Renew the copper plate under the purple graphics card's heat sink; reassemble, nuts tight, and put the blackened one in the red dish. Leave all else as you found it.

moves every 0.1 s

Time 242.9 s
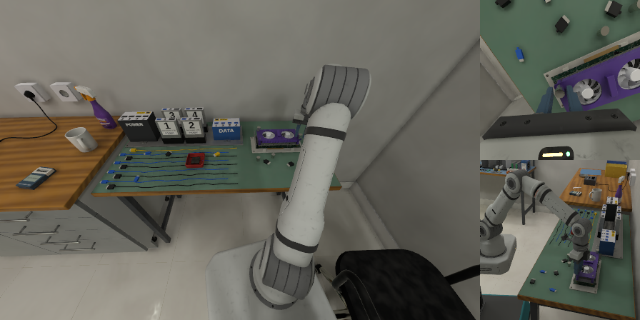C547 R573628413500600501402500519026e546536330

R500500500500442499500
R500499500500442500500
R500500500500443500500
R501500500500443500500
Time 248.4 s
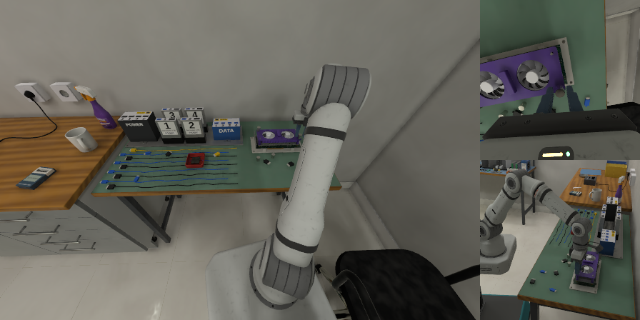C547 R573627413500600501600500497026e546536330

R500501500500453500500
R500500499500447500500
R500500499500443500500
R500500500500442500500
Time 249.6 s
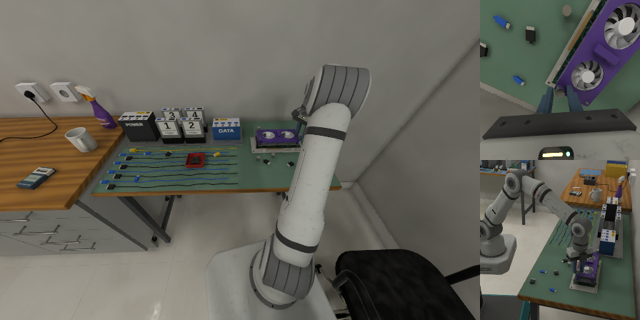C547 R573627413500600501431499572026e546536330

R500499500500443500500
R500500500500443499500
R500500500500442499500
R500500500500442500500
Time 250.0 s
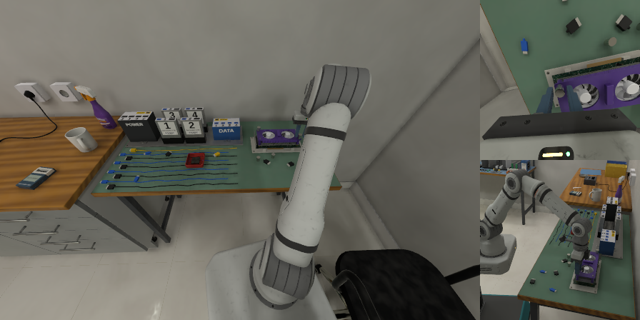C547 R573627413500600501400500499026e546536330

R500500500500442500500
R500500500500442500500
R500499499500442499500
R500499500500442499500
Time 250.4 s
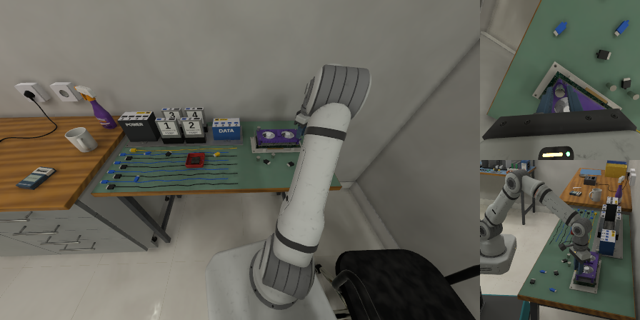C547 R573627413500600501433501426026e546536330

R500500500500443500500
R500500500500444500500
R500500500500448500500
R500499500500456500500
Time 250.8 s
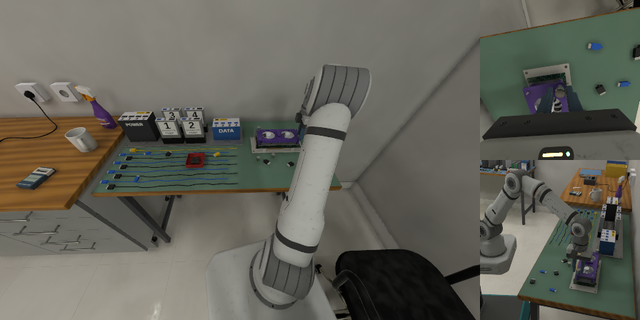C547 R573627413500600501506501400026e546536330

R500500500500474500500
hold
hold
R500499500500500500500
hold
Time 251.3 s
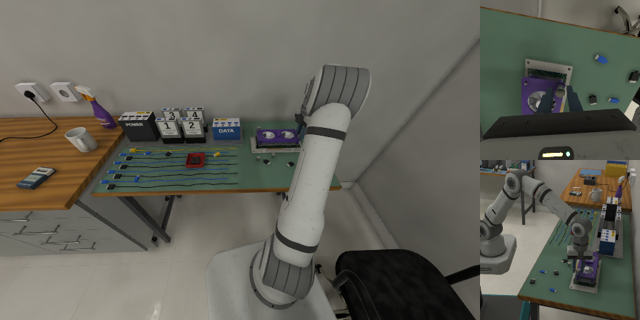C547 R573627413500600501529501404026e546536330

hold
R500500500500501500474
R500500500500505500500
R500500499500519500500
R500500499500534500500
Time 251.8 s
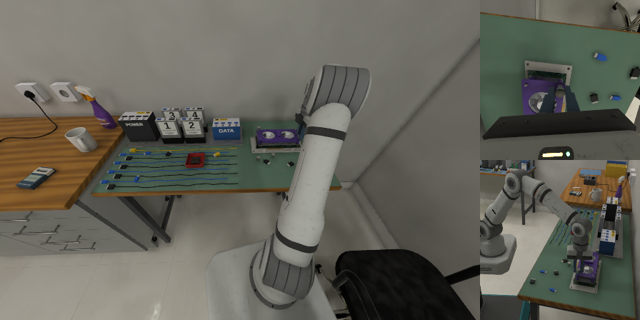C547 R573627413500600501518501402018e546536330

R500500500500546500500
R500500500500553500500
R500500500500557500500
R500500500500558500500
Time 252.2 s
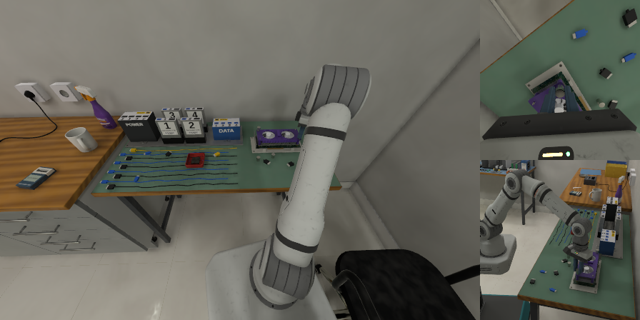C547 R573627413500600501449501414017e546536330

R500500500500558500500
R500500500500558500500
R500500500500558500500
R500500500500558500500
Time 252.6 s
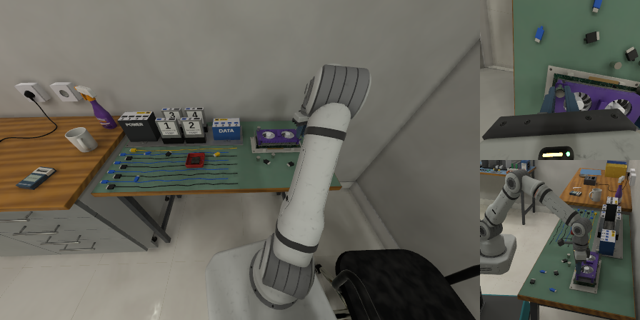C547 R573627413500600500402500480017e546536330

R500500500501558500500
R500500500501557500500
R500500500500557500500
R500500500500558501500
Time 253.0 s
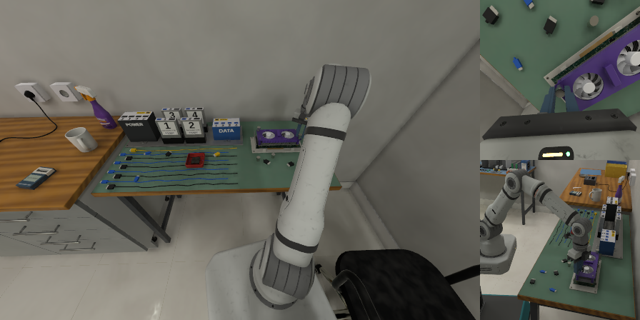C547 R573627413500600501418500557017e546536330

R500500500500558501500
R500500500500558501500
R500500500501558500500
R500500500501558500500
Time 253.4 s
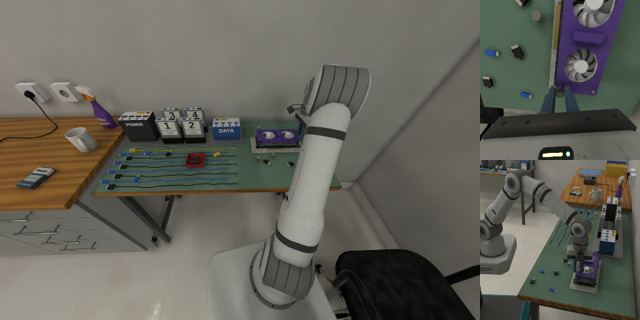C547 R573627413500600500487500599017e546536330

R500500500501558500500
R500500500500558501500
R500500500501558501500
R500500500501558500500
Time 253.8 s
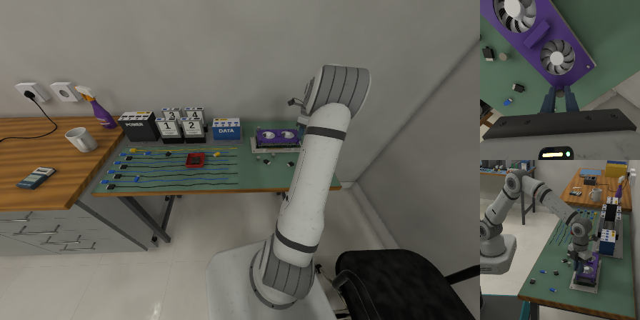C547 R573627413500600501564500577017e546536330

R500500500500557500500
R500501500500556500500
R500500500500552500500
R500500500500544500500
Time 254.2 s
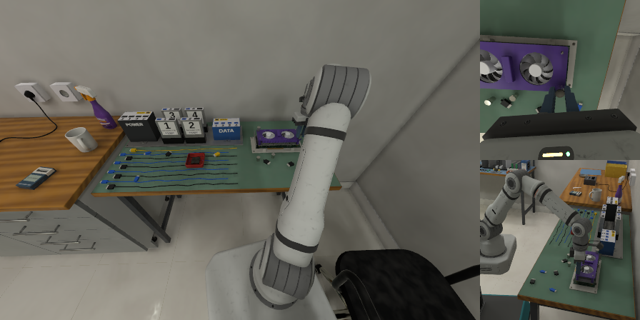C547 R573627413500600501600500509017e546536330

R500500500500526500500
R500500500500510500500
hold
hold
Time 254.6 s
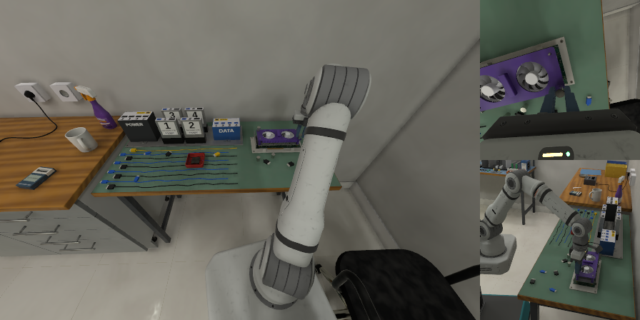C547 R573627413500600501599500486017e546536330

hold
hold
R500501500
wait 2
R500501500500499500510
R500501500500495500509
R500501500500481500500
R500500499500466500500
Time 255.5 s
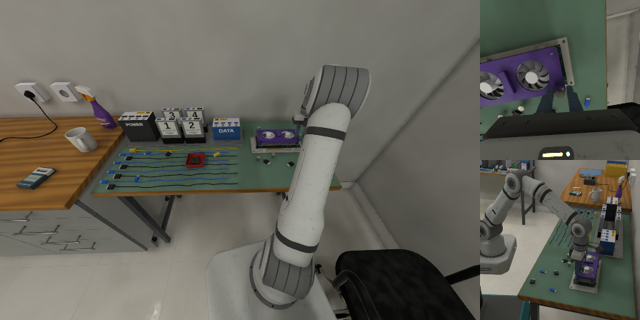C547 R573628413500600501600500497026e546536330

R500500499500454500500
R500500500500447500500
R500500500500443500500
R500500500500442500500
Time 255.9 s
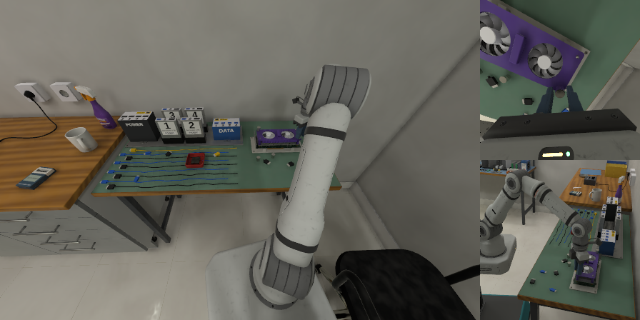C547 R573628413500600501577500563026e546536330

R500499500500442500500
R500499500500442500500
R500500500500442500500
R500500500500442500500
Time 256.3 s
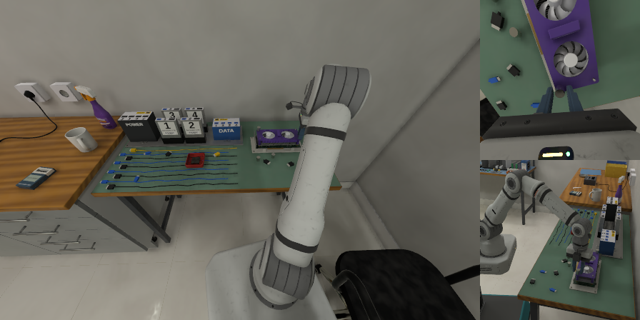C547 R573628413500600501506499600026e546536330

R500500500500442500500
R500500500500443499500
R500500500500443499500
R500499500500442500500
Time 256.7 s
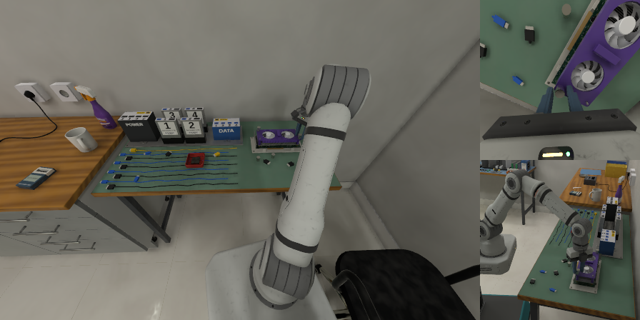C547 R573628413500600501431500572026e546536330

R500500499500442500500
R500500499500442500500
R500500500500442500500
R500500500500442500500
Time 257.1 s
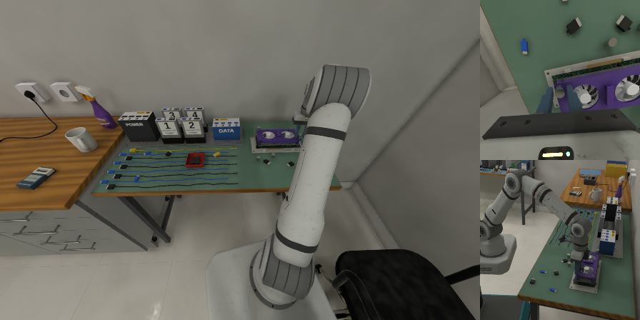C547 R573628413500600501400500498026e546536330

R500500500500443499500
R500499500500443499500
R500499500500442499500
R500500500500442500500
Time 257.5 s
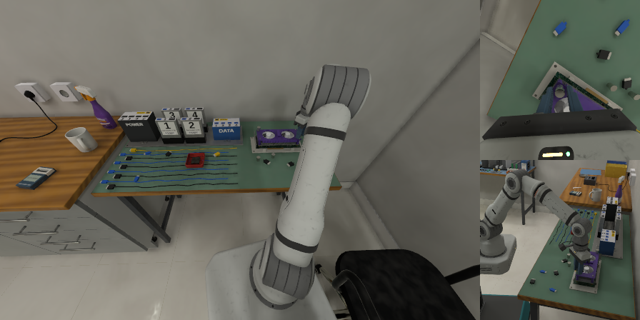C547 R573628413500600501433501426026e546536330

R500500500500442500500
R500500500500443500500
R500500500500449499500
R500500500500457499500
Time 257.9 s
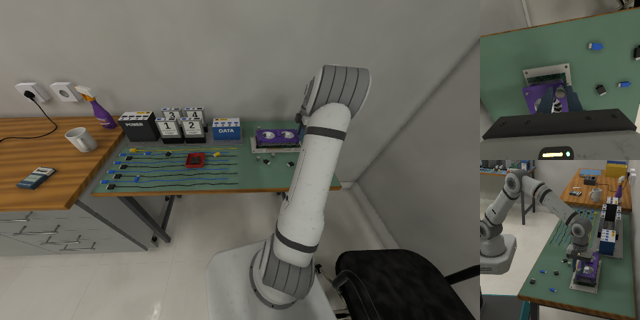C547 R573628413500600501505501400026e546536330

R500499500500474500500
hold
R500500499500498500500
R500500499500500500500
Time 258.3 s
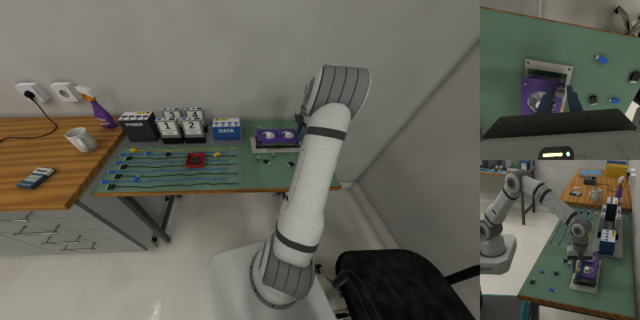C547 R573628413500600501529501404026e546536330

R500500500
R500500500500501500474
R500500500500501500500
R500499500500505500500
